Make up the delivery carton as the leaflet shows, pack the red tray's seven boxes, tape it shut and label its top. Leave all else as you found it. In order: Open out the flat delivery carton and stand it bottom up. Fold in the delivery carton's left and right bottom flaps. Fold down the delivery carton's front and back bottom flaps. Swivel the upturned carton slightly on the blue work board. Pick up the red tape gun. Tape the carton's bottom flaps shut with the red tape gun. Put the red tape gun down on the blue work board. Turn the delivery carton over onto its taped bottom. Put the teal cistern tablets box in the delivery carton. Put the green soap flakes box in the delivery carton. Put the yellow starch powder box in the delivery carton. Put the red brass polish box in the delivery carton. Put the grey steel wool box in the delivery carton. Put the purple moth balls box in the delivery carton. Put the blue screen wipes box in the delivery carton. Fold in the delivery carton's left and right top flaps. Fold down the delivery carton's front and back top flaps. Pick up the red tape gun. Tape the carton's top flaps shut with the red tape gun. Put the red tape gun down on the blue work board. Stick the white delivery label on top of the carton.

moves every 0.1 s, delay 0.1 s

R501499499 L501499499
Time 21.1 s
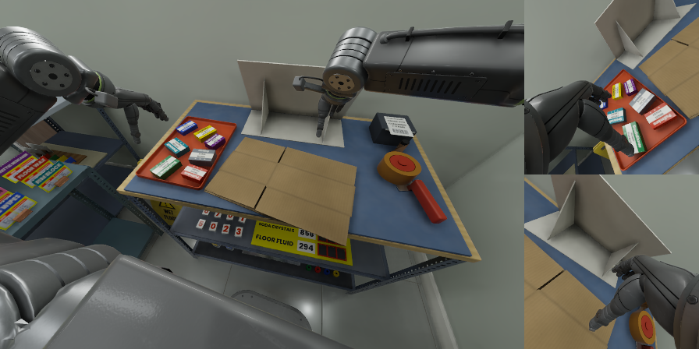C551 R540572354500600500530500595081t513490603i518589604m503590605r489590602l476588586e588518279 L430570344500600500470500405080t513510603i518411604m503410605r489410602l476412586e378557269 E518551

E509498
E532493
R500500498 E564486
L500499498 E596478
E621472
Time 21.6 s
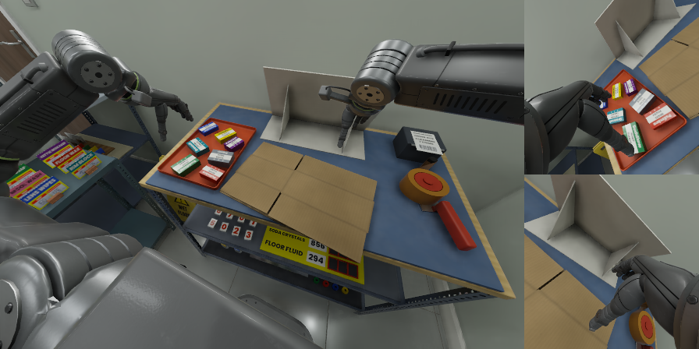C548 R566573342500600500551500586081t513490603i518589604m503590605r489590602l476588586e596519258 L457571356500600500449500414080t513510603i518411604m503410605r489410602l476412586e390558295 E531548

E636469
E637469
E624472
E598478
E564486
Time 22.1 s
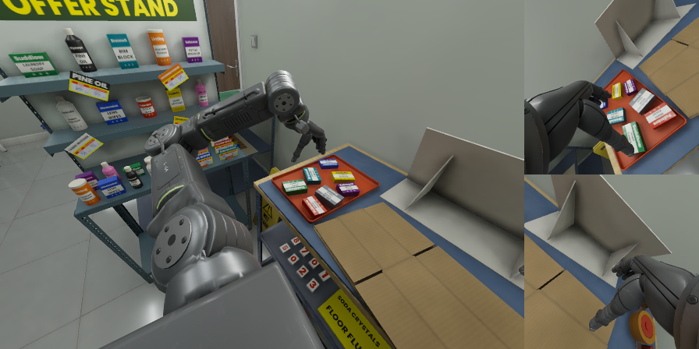C539 R622576273500600500594500534081t513490603i518589604m503590605r489590602l476588586e592522190 L547574354500600500406500466080t513510603i518411604m503410605r489410602l476412586e457561350 E571539

hold
hold
hold
hold
hold
hold
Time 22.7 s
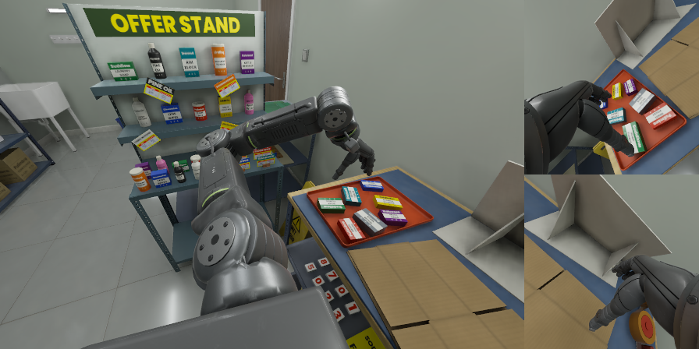C537 R627577259500600500597500523081t513490603i518589604m503590605r489590602l476588586e586523179 L561574348500600500403500477080t513510603i518411604m503410605r489410602l476412586e471561354 E577537

hold
E490499
E468499
E438498
E407498
E379497
E359497
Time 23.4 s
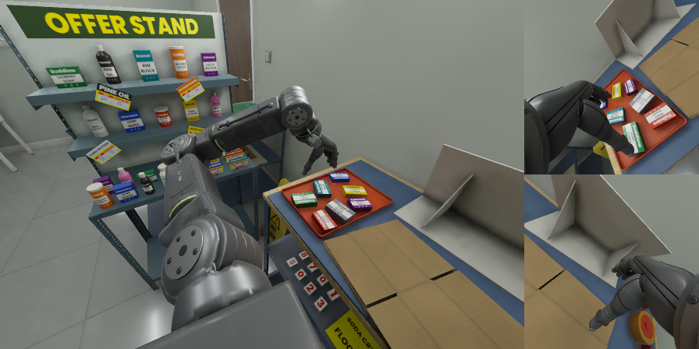C537 R613577293500600500587500549081t513490603i518589604m503590605r489590602l476588586e597523205 L525575360500600500413500451080t513510603i518411604m503410605r489410602l476412586e437562341 E561537

E349497
E349497
E359497
E379497
E407498
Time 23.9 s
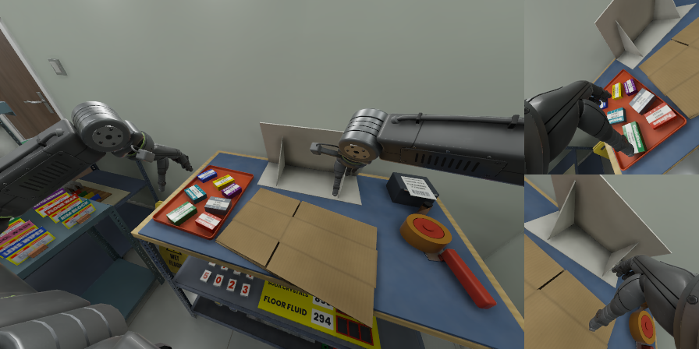C536 R534577353500600500526500597081t513490603i518589604m503590605r489590602l476588586e585523280 L425575338500600500474500403080t513510603i518411604m503410605r489410602l476412586e376562261 E515536

E441499
R501499499
hold
hold
hold
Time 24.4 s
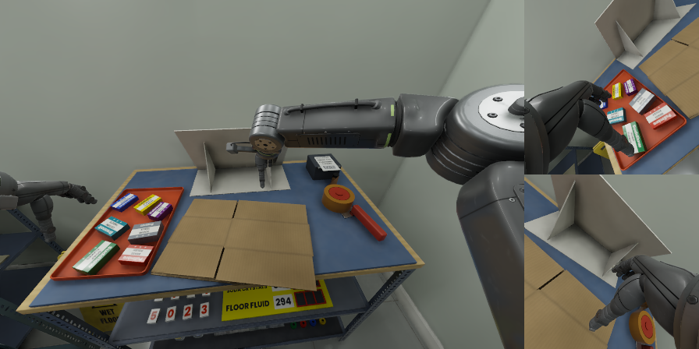C536 R500577358500600500500500600081t513490603i518589604m503590605r489590602l476588586e569523301 L399575314500600500501500400080t513510603i518411604m503410605r489410602l476412586e372562227 E500536

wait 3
E489500
E466502
E433505
E401507
E375509
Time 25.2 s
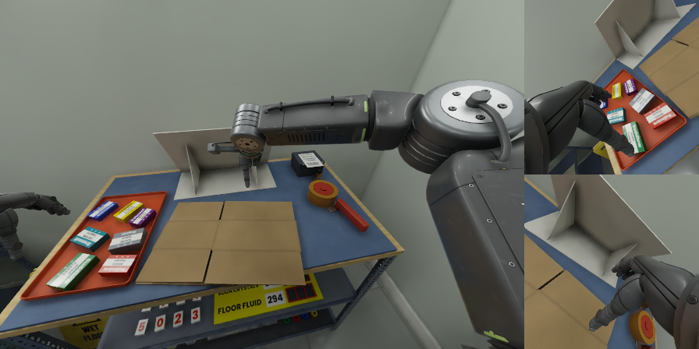C536 R477577356500600500482500598081t513490603i518589604m503590605r489590602l476588586e555523312 L385575294500600500518500402080t513510603i518411604m503410605r489410602l476412586e375562204 E490536

E360510
E358511
E369510
E393508
E426505
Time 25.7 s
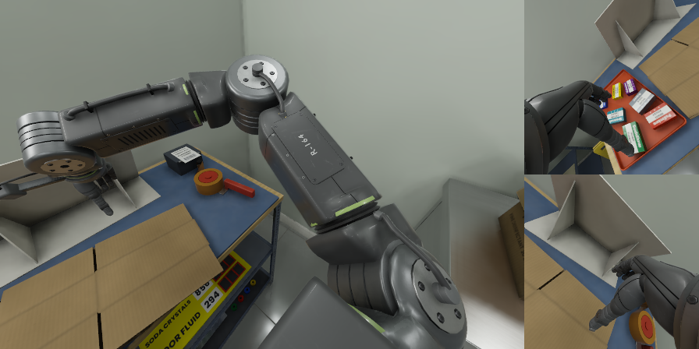C539 R399576308500600500421500561081t513490603i518589604m503590605r489590602l476588586e486522327 L371574201500600500579500439080t513510603i518411604m503410605r489410602l476412586e423561127 E448539

hold
hold
hold
hold
hold
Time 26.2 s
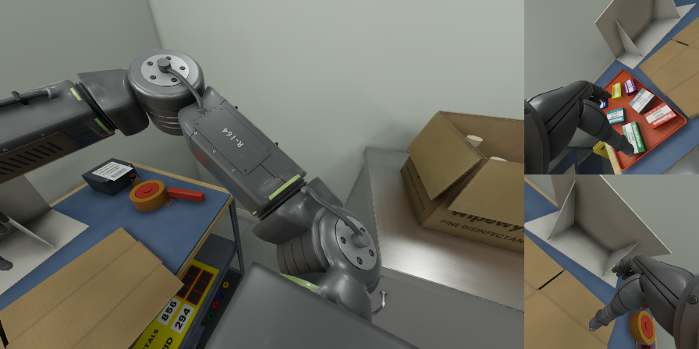C540 R386576286500600500411500545081t513490603i518589604m503590605r489590602l476588586e467522322 L379573176500600500590500455080t513510603i518411604m503410605r489410602l476412586e444560114 E437540

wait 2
R502498500 L501498501
R502495500e499496500 L501495501e499495500
R502490501e499491500 L502490501e499490500
R501484501e499485500 L502483500e500484500
R501479501e499479499 L502478500e500478500
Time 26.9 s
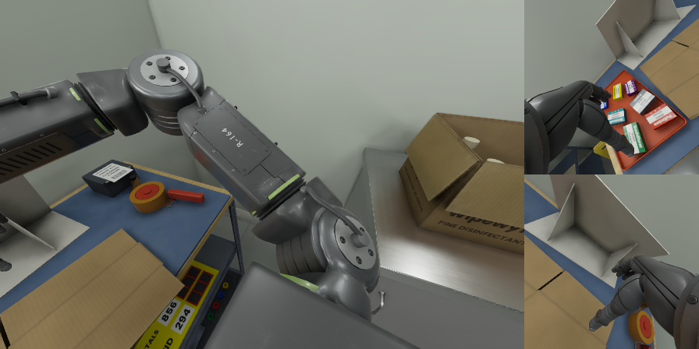C540 R386576286500600500411500545081t513490603i518589604m503590605r489590602l476588586e467523322 L379574176500600500590500455080t513510603i518411604m503410605r489410602l476412586e444561114 E437540

R502473500e499475499 L501472500e499474500
R502468500e500473499 L501468501e498472501
R502468500e500473499 L502468501e497472501
R501471501e500474499 L502471501e498473501
R501474501e499476499 L502474500e499474500
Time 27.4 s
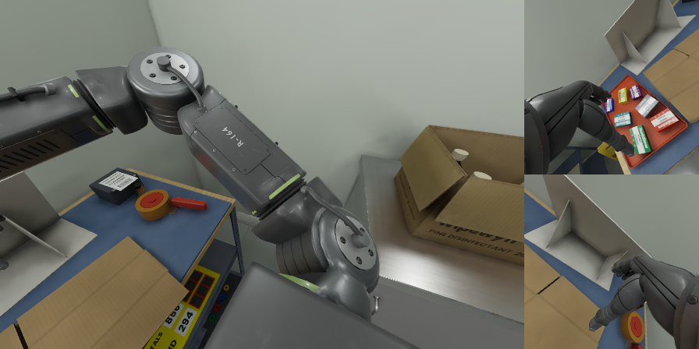C540 R386574286500600500411500545081t513490603i518589604m503590605r489590602l476588586e468521322 L379572176500600500590500455080t513510603i518411604m503410605r489410602l476412586e444560114 E437540

R501476501e499477500 L501476500e500476500
R502474500e499476500 L501474500e499475500
R502474500e499475500 L502474501e499474500
R502474500e499474499 L502473501e500473500
R502474501e499475499 L502473501e500473500
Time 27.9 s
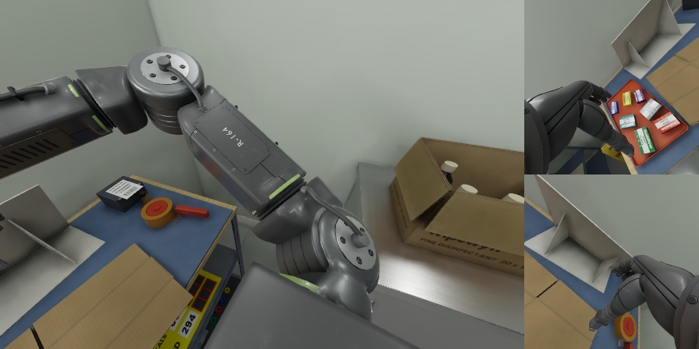C540 R386574286500600500411500545081t513490603i518589604m503590605r489590602l476588586e468521322 L379572176500600500590500455080t513510603i518411604m503410605r489410602l476412586e444560114 E437540

R502475501e499476499 L502474500e499475500
R501474501e499477500 L502475500e499476500
R501474501e499476500 L501475500e499475500
R502474500e499475500 L501474501e499474500
R502474500e499474499 L502473501e499473500
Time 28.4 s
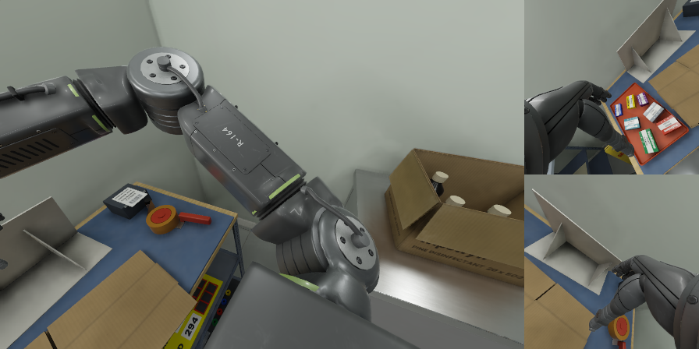C540 R386574286500600500411500545081t513490603i518589604m503590605r489590602l476588586e468521322 L379572176500600500590500455080t513510603i518411604m503410605r489410602l476412586e444560114 E437540

R502474500e499475499 L502473501e499474500
R502474501e499476499 L502474501e499474500
R502475501e499477500 L502475500e499475500
R502475501e499476500 L502475500e499475500
R502476500e499476499 L502476500e500475500
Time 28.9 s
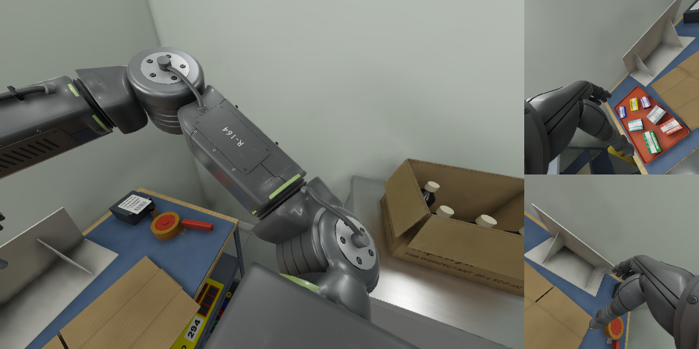C540 R386574287500600500411500545081t513490603i518589604m503590605r489590602l476588586e468521322 L379572176500600500590500455080t513510603i518411604m503410605r489410602l476412586e444560114 E437540

R502480500e498478499 L502480501e501477500
R502486500e498483500 L502485501e501481500
R501492501
hold
hold
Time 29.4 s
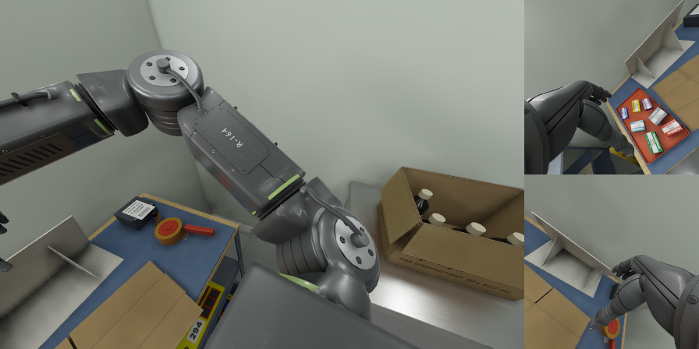C540 R386576287500600500411500545081t513490603i518589604m503590605r489590602l476588586e467522322 L379574176500600500590500455080t513510603i518411604m503410605r489410602l476412586e445561114 E437540

hold
hold
hold
B500502502
B502510510
R502499499 B505522523
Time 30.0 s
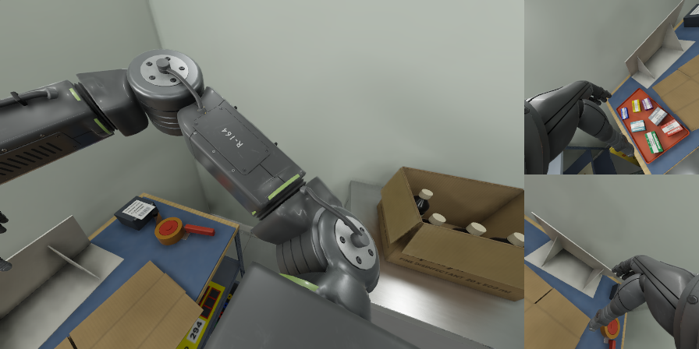C540 R385576286500600500411500545081t513490603i518589604m503590605r489590602l476588586e466522320 L379573176500600500590500455080t513510603i518411604m503410605r489410602l476412586e444561112 E437540

B507534535
R496500492 B508543544
B508548549
B508549550
B508546547
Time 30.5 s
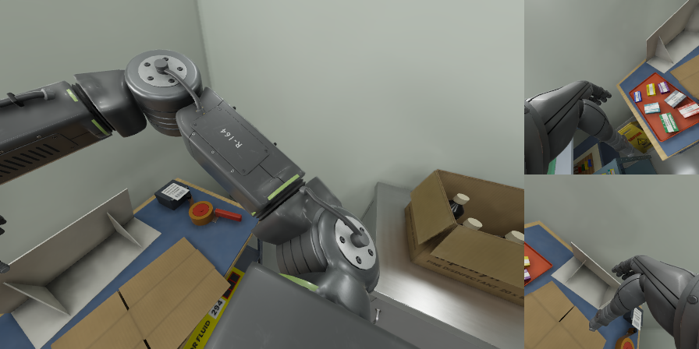C540 R385576286500600500411500545081t513490603i518589604m503590605r489590602l476588586e468522321 L379574176501600500590500456080t513510603i518411604m503410605r489410602l476412586e445561113 E437540

L506496503 B507539540
B505529530
B503517518
hold
hold
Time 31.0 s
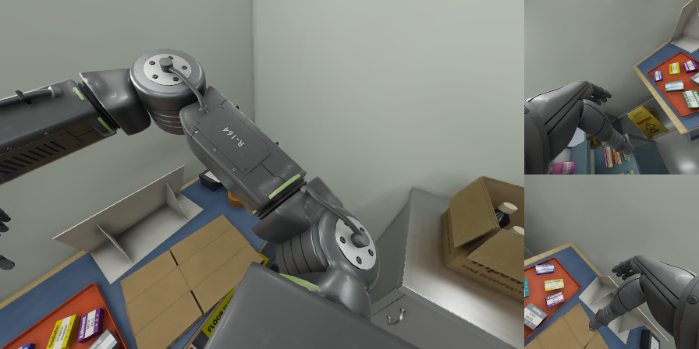C540 R386576288500600501411500545081t513490603i518589604m503590605r489590602l476588586e469522325 L380574177500600500590500455080t513510603i518411604m503410605r489410602l476412586e445560116 E437540

hold
hold
hold
hold
hold
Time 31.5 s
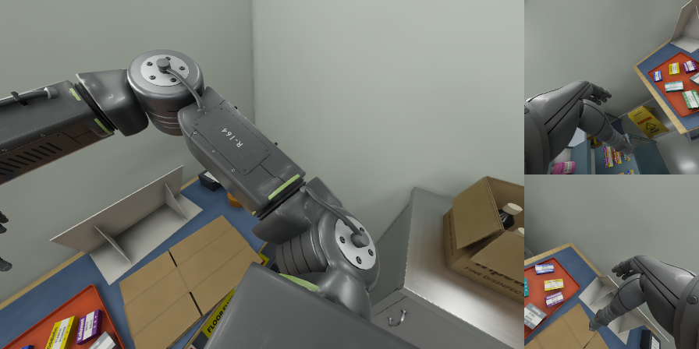C540 R385576286500600500411500545081t513490603i518589604m503590605r489590602l476588586e467522321 L379573176500600500590500455080t513510603i518411604m503410605r489410602l476412586e444561113 E437540

hold
hold
hold
hold
hold
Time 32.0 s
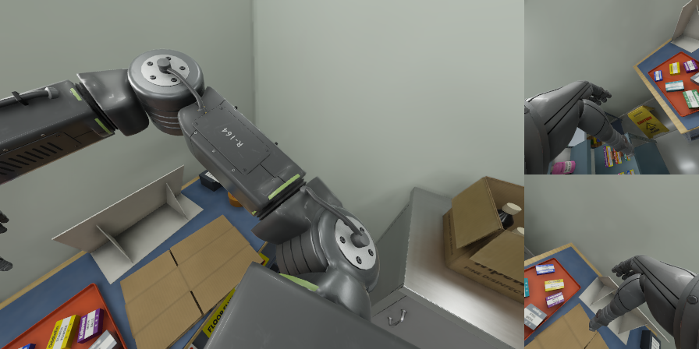C540 R386576287500600500411500545081t513490603i518589604m503590605r489590602l476588586e467522322 L379573176500600500590500455080t513510603i518411604m503410605r489410602l476412586e444561113 E437540

R504509516495512498500e502501503
R507518533489524496500e505502507
R509525546485532495500e506507512
R510526550484535495500
R510527549485535495500
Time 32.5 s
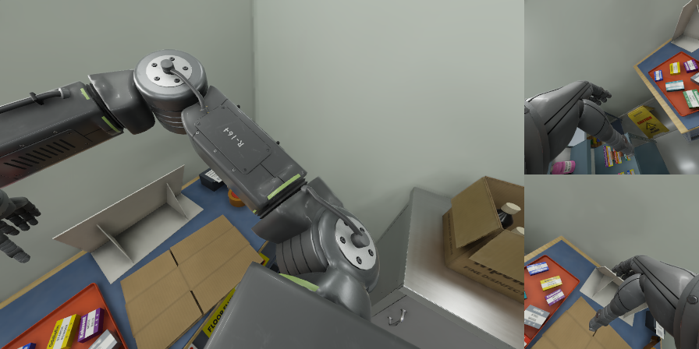C540 R387582297503599486427511567081t513490603i518589604m503590605r489590602l476588586e470524326 L379573176500600500590500455080t513510603i518411604m503410605r489410602l476412586e445560114 E437540

R510526548485535495500e504515513
R510527547485534495500e504512511
R510526546485534495500e504514511
R510526547485535495500e503519512
R511527547485535495500
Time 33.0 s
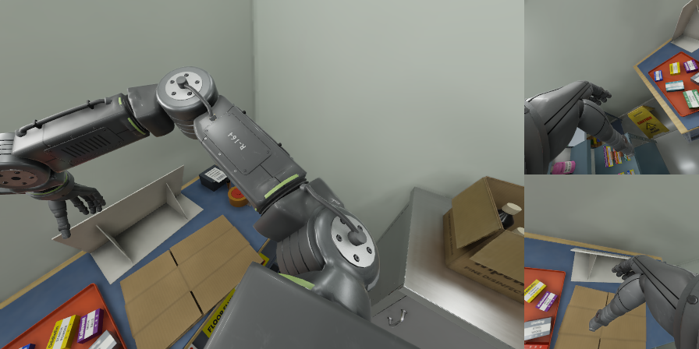C540 R391594318497593462473536589081t513490603i518589604m503590605r489590602l476588586e472531332 L379574176500600500590500455080t513510603i518411604m503410605r489410602l476412586e445561114 E437540

R511527548485534495500
R511527547485534495500
R511527546485534495500
R512527545485534494500
R512527545485534494500
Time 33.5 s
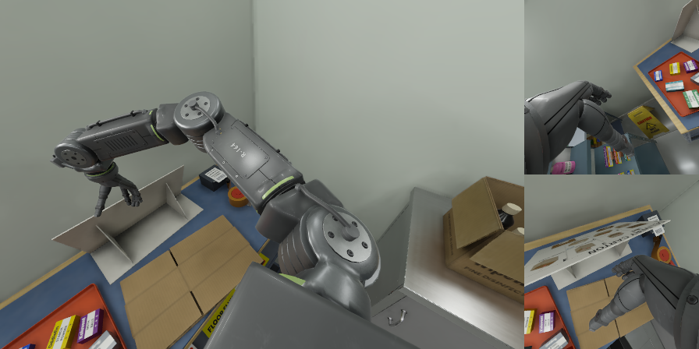C540 R394606338479582447524557579081t513490603i518589604m503590605r489590602l476588586e473544337 L379574176500600500590500455080t513510603i518411604m503410605r489410602l476412586e445561113 E437540

R511526542486533495500
R508518529491523497500
R505509514496511499500
hold
hold
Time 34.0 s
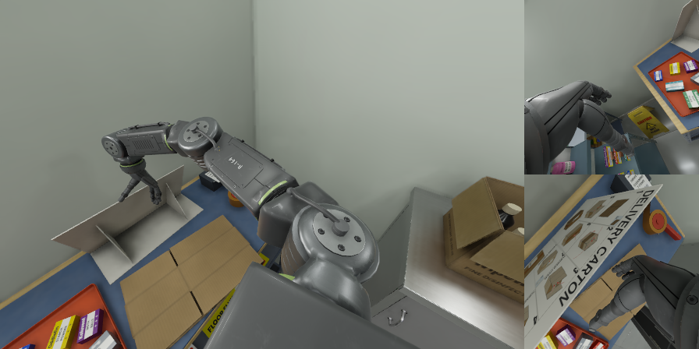C540 R397615352464575445552565555081t513490603i518589604m503590605r489590602l476588586e471553336 L379573176500600500590500455080t513510603i518411604m503410605r489410602l476412586e445561113 E437540

hold
hold
hold
R502499500
R503499500
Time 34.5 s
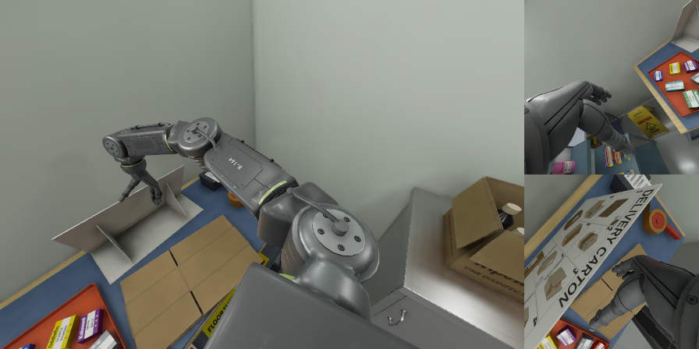C540 R396615352464575445552565555081t513490603i518589604m503590605r489590602l476588586e471552337 L379574176500600500590500455080t513510603i518411604m503410605r489410602l476412586e445561113 E437540

hold
hold
hold
hold
B497500496
B487502483
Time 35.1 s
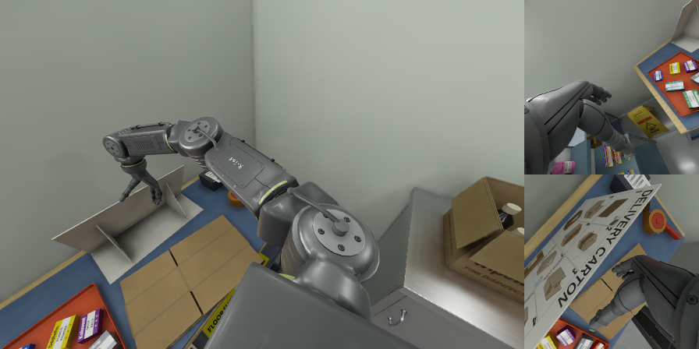C540 R397615352464575445552565555081t513490603i518589604m503590605r489590602l476588586e472552337 L379574176500600500590500455080t513510603i518411604m503410605r489410602l476412586e445561113 E437540

R503498500 B473504465
B461507450
B454508441
B451509438
B454508441
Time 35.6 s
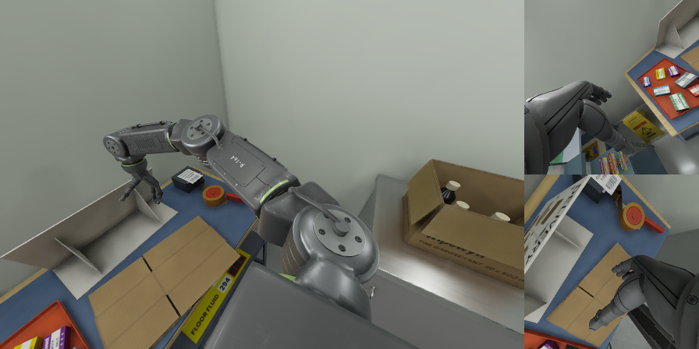C540 R397614351464575445552565555081t513490603i518589604m503590605r489590602l476588586e477552336 L380573175500600500590500455080t513510603i518411604m503410605r489410602l476412586e445561113 E437540

R497502499 B461507449
B472505463
B486502481
hold
hold
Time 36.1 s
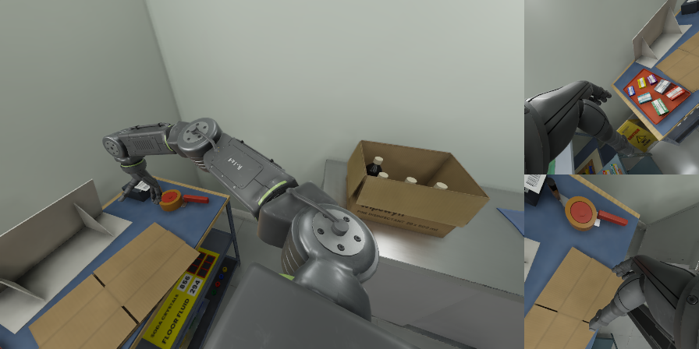C540 R396614352464575445552565555081t513490603i518589604m503590605r489590602l476588586e469553338 L378573176500600500590500456080t513510603i518411604m503410605r489410602l476412586e443561115 E437540

hold
hold
hold
hold
hold
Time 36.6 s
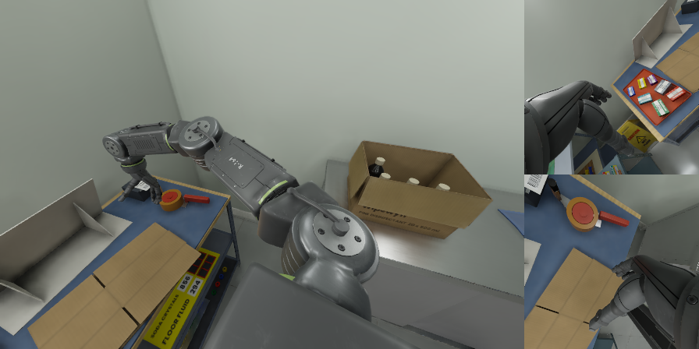C540 R397614352464575445552565555081t513490603i518589604m503590605r489590602l476588586e471552337 L379573176500600500590500455080t513510603i518411604m503410605r489410602l476412586e445561113 E437540

hold
hold
E509501
E532504
E564508
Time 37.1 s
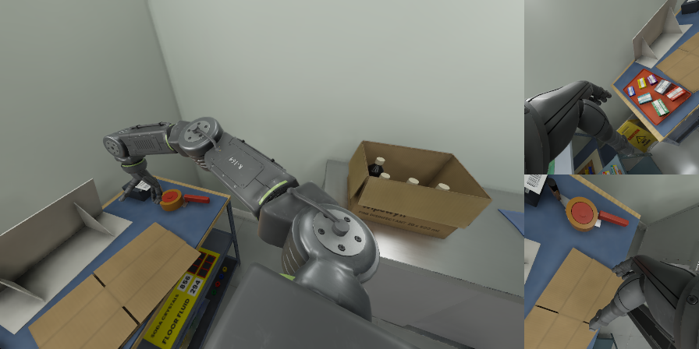C540 R399615354463575446553565554081t513490603i518589604m503590605r489590602l476588586e474552337 L378574178500600500589500454080t513510603i518411604m503410605r489410602l476412586e443561114 E438540

E597512
E622515
E636517
E635517
E621515
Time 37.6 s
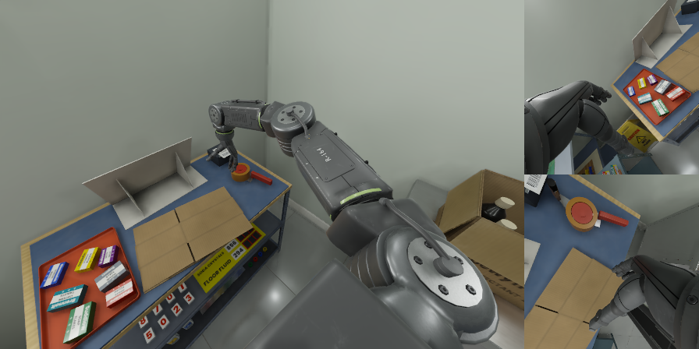C544 R483613390439575475574565516081t513490603i518589604m503590605r489590602l476588586e536551336 L370572254500600500549500413080t513510603i518411604m503410605r489410602l476412586e389559166 E471544

E593512
E558507
hold
hold
hold
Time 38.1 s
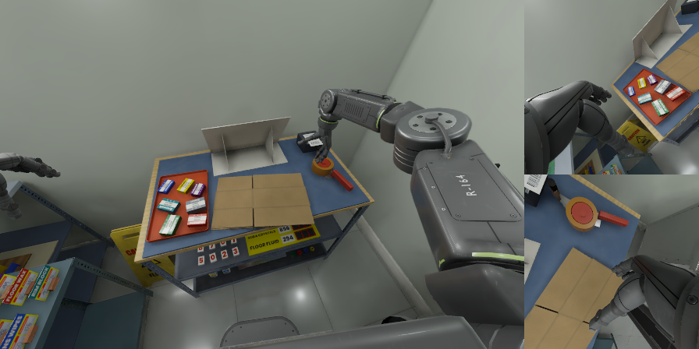C547 R548612385434575501574565486081t513490603i518589604m503590605r489590602l476588586e575550314 L390571304500600500511500401080t513510603i518411604m503410605r489410602l476412586e373558215 E494547

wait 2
R501499498
R501500498501499500500t500502501i500498501m500498500r500498500l500499501 L502501499501501500500
R499505496505489497500t500507501i500493501m500492500r500492500l500495503 L509515505505510498500
R497512494511478494500t500511501i500488501m500488500r500488500l500491504 L518532511510521496500e504518493
R495517492515470492500t500512500i500488500m500488500r500488500l501491504 L526545517514529494500e505528492
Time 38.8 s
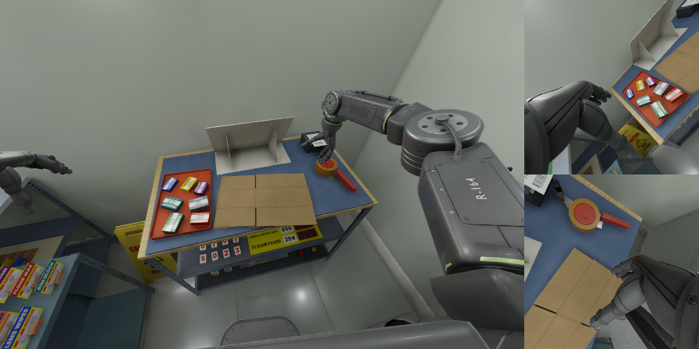C547 R548614384437578498578563498073t513496605i518581606m503582605r490582602l476583588e578549313 L393576307502600504499504400080t513510603i518411604m503410605r489410602l476412586e373561214 E495547

R494519492517467492500t500512500i500489500m500488500r500488500l501492503 L531550520518531493500e505527493
R493519492518467493500t500512500i500489500m500488500r500488500l500491502 L536553522521528492500e505524497
R493520492518467494500t500503500i500493500m500492500r500493500 L540555523523525491500
R494520493518467494500t500511500i500496500m500499500r500495500l500493500 L543552523524519490500
R494521493519467495500t500501500m500499500r500499500l500499500 L544548522525512490500
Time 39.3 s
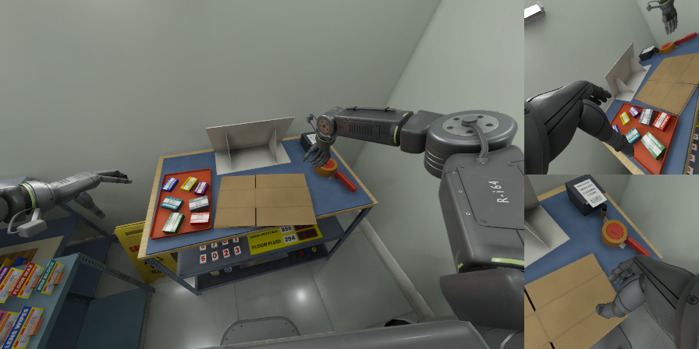C547 R545624381449586491570547553045t513510605i518567605m503568605r490568602l477570592e587549309 L410600319521593530461536415080t513510603i518411604m503410605r489410602l476412586e375570214 E495547

R494522493519467496500t500504500i500497500m500496500r500497500l500496500 L541541520523504490500
R493523493520468498500t500507499i500495499m500497499 L537537517521498490500
R493523495521468500500t502522495i500487498m500494499 L540535519520495490500
R492524496522469502500t500502500i500499500m500499500r500499500 L549535523519495490500
R492525498522470505500t500494501 L557533529515497492500
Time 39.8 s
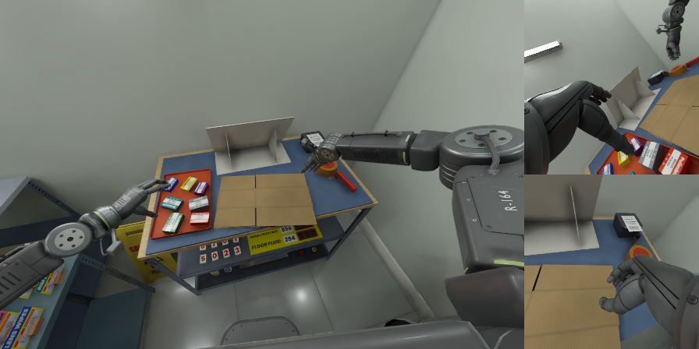C547 R542633379456590494538524589023t514525603i518558604m503563605r490565602l477566592e592552306 L426615328532576556468564430080t513510603i518411604m503410605r489410602l476412586e376578219 E495547

R492526500522470507500t499489502 L560532534511499494500
R490526501523472506500 L560530538
R486525499524474504500i500501500 L560528540502502500500
R482520496524479499500 L557525542498503504500
R480514493523485494500 L556524543495504506500
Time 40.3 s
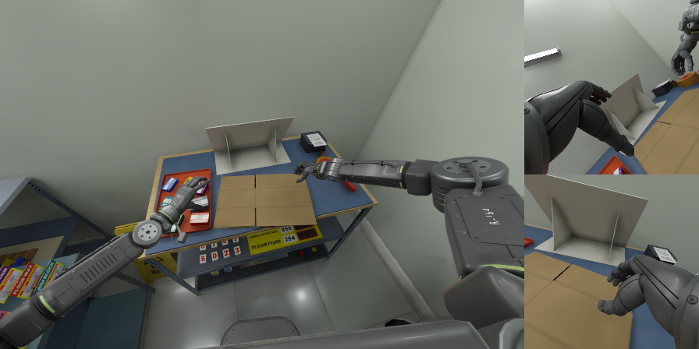C547 R535645378451587505490488599036t513515604i518564605m503564605r490565602l477566592e596571301 L454630347537567564472574439080t513510603i518411604m503410605r489410602l476412586e390601245 E495547

R479508491523492489500 L555523544492505508500
R479504491523498485500 L554523545490505509500
R479504491524502483500 L553525545490506509500
R479507491524505482500 L550529545490505509500
R480521491521506483500 L544538540491505508500
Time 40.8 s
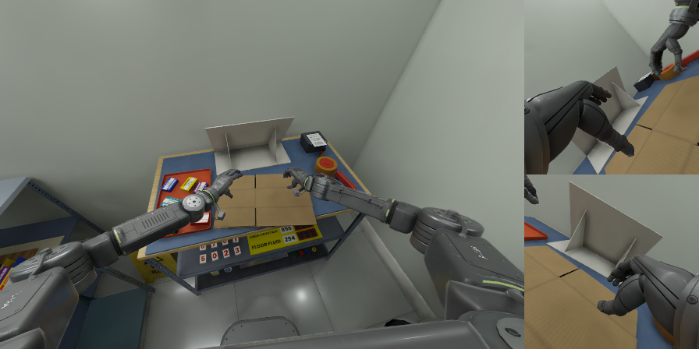C547 R525649375470589534476458588036t513515604i518564605m503564605r490565602l477566592e594596289 L478643367533579551459561432080t513510603i518411604m503410605r489410602l476412586e406597277 E495547

R482535492518506486500 L537545533493504507500
R488539493512504491500 L524543520495503505500
R495534495 L512535507
R499521496 L503521500
R500509498500501499500
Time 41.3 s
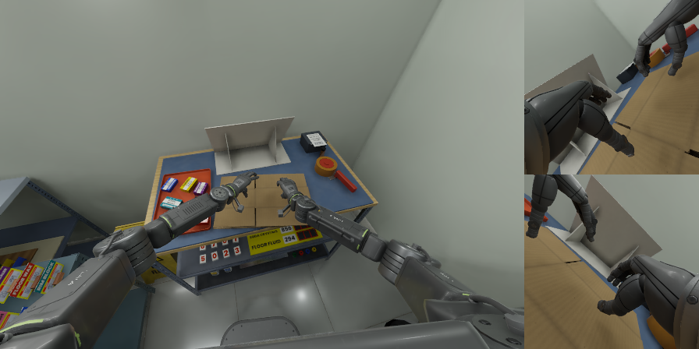C547 R521662373483585550474447581036t513515604i518564605m503564605r490564602l477566592e582612280 L488660376530585544453553430080t513510603i518411604m503410605r489410602l476412586e428605283 E495547

hold
R500500499 L499500499500499500500
R500500499
hold
hold
hold
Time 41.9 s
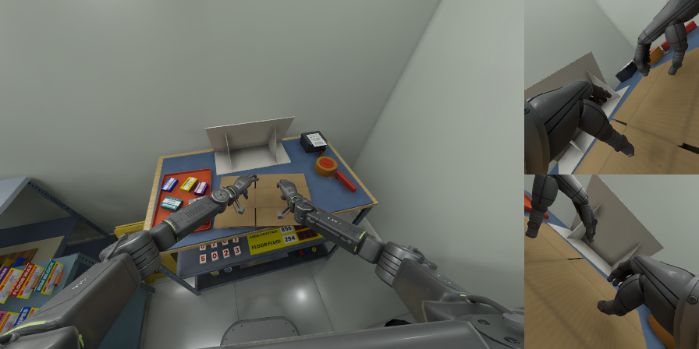C547 R521663373484585550474447581036t513515604i518564605m503564605r490564602l477566592e582613280 L488660376529585544453553429080t513510603i518411604m503410605r489410602l476412586e429606282 E495547

L499498498
R499498500 L499497497
hold
hold
hold
R500506498 L501505499
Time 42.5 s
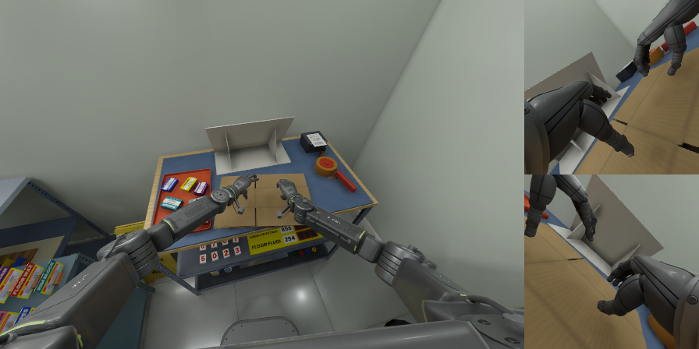C547 R520663374484585550474448581036t513515604i518564605m503564605r490564602l477566592e582612280 L487660376529585544453553429080t513510603i518411604m503410605r489410602l476412586e428605282 E495547

R500513498 L501512499
R500517498e488507498 L500517498
R500516498e488507498 L500517497
R501511496501499500500e494504498 L500511494500499500500
R501505493500498500500e501502496 L501505490500497500500
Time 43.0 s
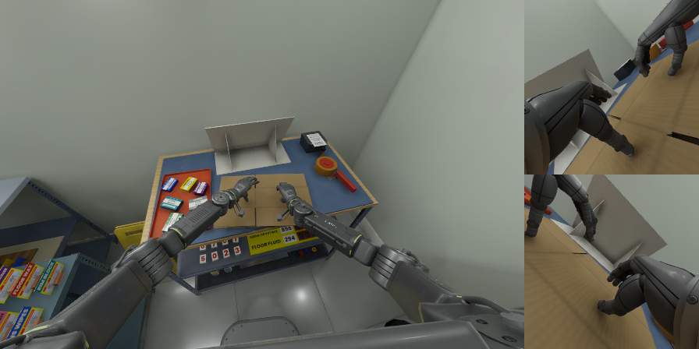C547 R521668374484585550474447581033t513518604i518564605m503564605r490564602l477566592e578615279 L488666376530585544454553429080t511509604i518411604m503410605r489410602l476412586e435611280 E495547

R503503489500495500500t500496501e509501494 L503503482501495501500
R505502484500493500500t500493501e515499491 L505503475501493500500t504505499
R507501478500491500500t500491501 L508502466500492499500t507509498
R508501474500491500500t499488501 L509502460500491499500t509512497e479505485
R508501474500491500500t499487501 L509502459500490499500t511515496
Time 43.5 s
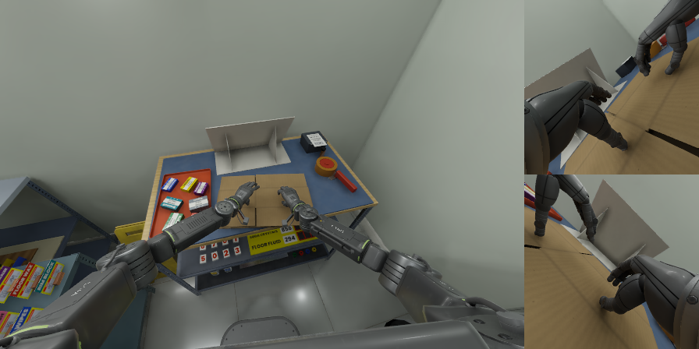C547 R523669366479585549466447578030t513522603i518564605m503564605r490564602l477566592e585614275 L490666366524585547460553425079t507502605i518411604m503410605r489410602l476412586e425609277 E495547

R507501477500491500500t499486501 L508502463500491499500
R505501482500493500500t500485501 L506503472500493499500t509514496
R503501488500495500500t500485501 L504502481500495499500t508513496
R502497493t500484501 L503498488
R501491496t500484501 L502493493t508513495
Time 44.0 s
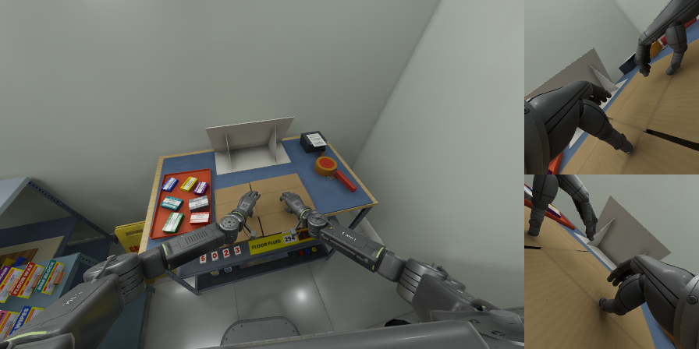C547 R525668360474585547459447574034t513518604i518564605m503564605r490564602l477566592e591613271 L492665355519585549468553421080t514511603i518411604m503410605r489410602l476412586e421612272 E495547

R501485498500499500500t500484501 L501486496
R500481499 L500481498t500502499
R500485498t500502500 L500485498t495494503
R499491498t500510500 Lt494492503
Rt500511500 Lt495493503
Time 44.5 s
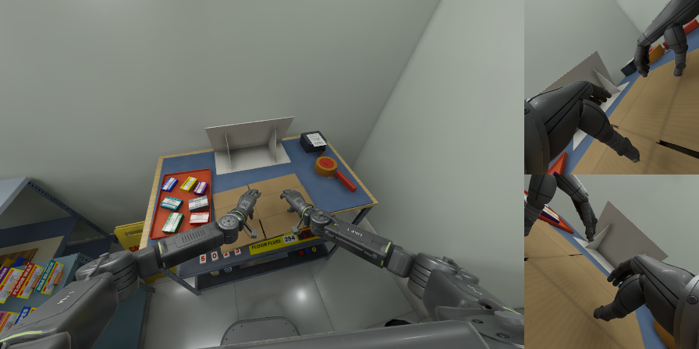C547 R525663359474585546458447574046t513505605i518564605m503564605r490564602l477566592e595609273 L492660354519585549469553421080t516516601i518411604m503410605r489410602l476412586e418610273 E495547

L499499499
hold
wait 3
L499500500
hold
hold
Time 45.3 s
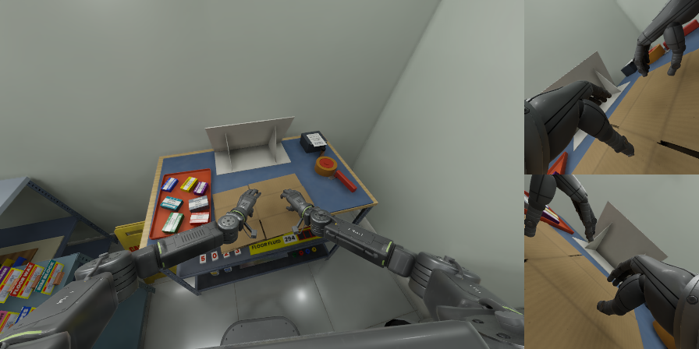C547 R525662359474585546458447574037t513514605i518564605m503564605r490564602l477566592e595609273 L492660354519585549469553421080t513510603i518411604m503410605r489410602l476412586e418610273 E495547

hold
R505490497493489500500 L492491483498500503500
R511481494486478501500 L485484466496499505500
R518474491483472502500 L483485452496498505500
R522473487484471505500 L485492446497498504500
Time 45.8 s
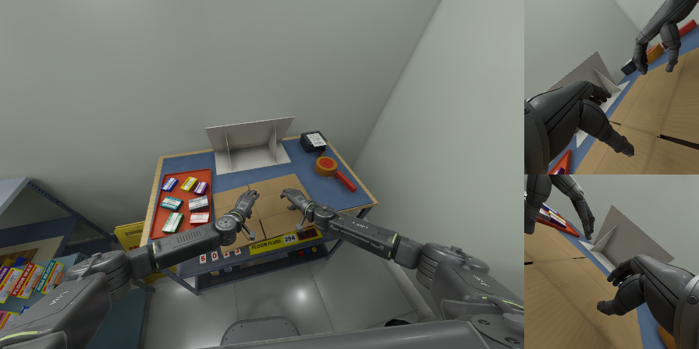C547 R526659357467589533446454571037t513514605i518564605m503564605r490564602l477566592e603595282 L489657347516587547468550420080t513510603i518411604m503410605r489410602l476412586e411607270 E495547

R522474480490473510500 L491503443500498502500
R519477474497476517500 L495512443503497500500
R513486471506486522500 L498519444506497498500
R508495470514496526500 L498524445507498496500
R504505469519506527500 L498529448508499494500
